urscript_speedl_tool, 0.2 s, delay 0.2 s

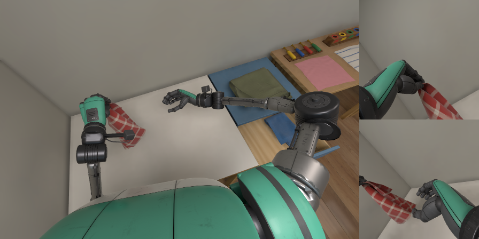R -109 621 447, -87 30 -40, -43 -5 90, 40, tips 15 21 124, 21 75 125, 4 77 125, -12 77 121, -28 79 109. L -305 472 368, -17 68 72, 14 74 -66, 0, tips 13 -41 125, 21 -48 125, 2 -49 126, -13 -46 122, -28 -49 109. Base. Camera 1714, -8 86 51, 100 9 0

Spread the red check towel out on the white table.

speedl(in_tool([0.089, 0.078, 0.100, 0.21, 0.01, -0.10]), a=5) # right
rq_move(138) # right
set_thumb([0.000, 0.000, 0.000]) # right
set_index([0.000, 0.000, 0.000]) # right
set_middle([0.000, 0.000, 0.000]) # right
set_ring([0.000, 0.000, 0.000]) # right
set_little([0.000, 0.000, 0.000]) # right
speedl(in_tool([0.000, 0.000, 0.000, 0.00, 0.00, 0.00]), a=5) # left
rq_move(255) # left
set_thumb([0.000, 0.000, 0.000]) # left
set_index([0.000, 0.000, 0.000]) # left
set_middle([0.000, 0.000, 0.000]) # left
set_ring([0.000, 0.000, 0.000]) # left
set_little([0.000, 0.000, 0.000]) # left
set_base([0.000, 0.000, 0.00])
